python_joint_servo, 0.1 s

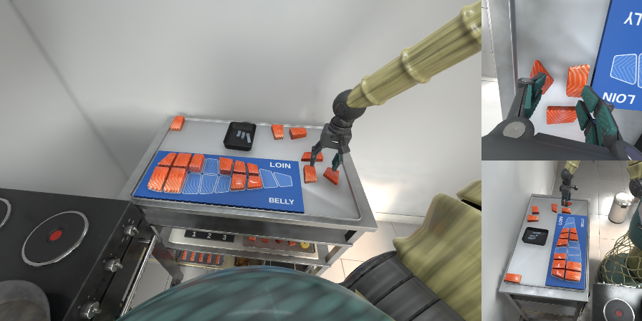R joints 168 38 -24 129 -54 -34 -127, 473 -512 82, 1 1 -100, 63 77 1, 65. Torso joints 628. Base. Head -23 46. Camera 123 -34 617, 64 -27 -72, -39 -92 0
arm.servo_j([2.929, 0.661, -0.425, 2.255, -0.946, -0.586, -2.225])
arm.gripper.move(0.065)
torso.move(0.628)
base.move(0.000, 0.000, 0.000)
head.move(-0.398, 0.806)

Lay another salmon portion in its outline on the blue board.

arm.servo_j([2.903, 0.610, -0.524, 2.237, -0.841, -0.512, -2.310])
torso.move(0.626)
base.move(0.000, 0.000, -0.001)
head.move(-0.400, 0.806)
